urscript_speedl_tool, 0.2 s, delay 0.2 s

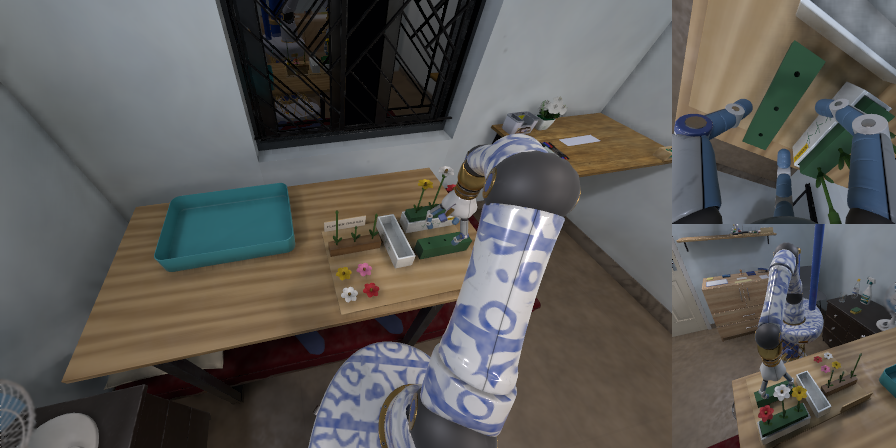R 344 612 519, -1 100 0, -21 0 98, 80, tips 0 -48 147, 42 24 147, -42 24 147. Base. Camera 717, 0 75 66, 100 0 0

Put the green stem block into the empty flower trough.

speedl(in_tool([0.001, -0.003, 0.071, 0.00, 0.00, 0.00]), a=5)
rq_move(110)
set_thumb([0.000, 0.000, 0.000])
set_index([0.000, 0.000, 0.000])
set_middle([0.000, 0.000, 0.000])
set_base([0.000, 0.000, 0.00])
